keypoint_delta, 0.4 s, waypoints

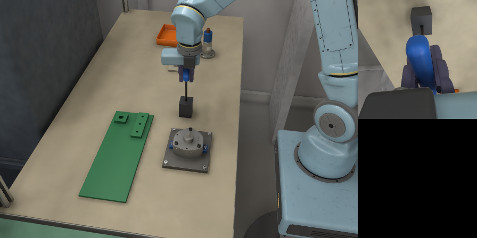R 30 584 805, 1 100 -1, -100 1 4, 17. Camera 727, 0 68 73, 100 0 0

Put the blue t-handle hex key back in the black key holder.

R500526500483500501518500499
